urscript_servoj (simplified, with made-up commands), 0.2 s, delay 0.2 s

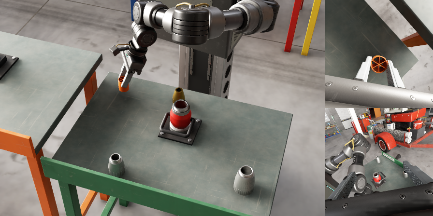R joints 103 55 -34 126 -64 25 -54, 403 -164 466, 34 88 -32, 93 -36 -1, 110. L joints 112 -12 -99 119 -64 -9 -7, 364 -116 71, 24 -29 -93, -74 -67 2, 35. Torso joints 582. Camera 1477 622 1229, -63 -33 -70, -46 89 0
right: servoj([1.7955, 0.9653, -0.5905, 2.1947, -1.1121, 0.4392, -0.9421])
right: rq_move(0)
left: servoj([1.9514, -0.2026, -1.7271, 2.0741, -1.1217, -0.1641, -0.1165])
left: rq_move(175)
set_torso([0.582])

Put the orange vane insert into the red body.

right: servoj([1.7983, 0.9654, -0.5900, 2.1924, -1.1136, 0.4415, -0.9420])
left: servoj([2.1190, 0.0187, -1.6569, 2.2859, -1.2144, -0.0082, 0.1988])
left: rq_move(255)
set_torso([0.581])
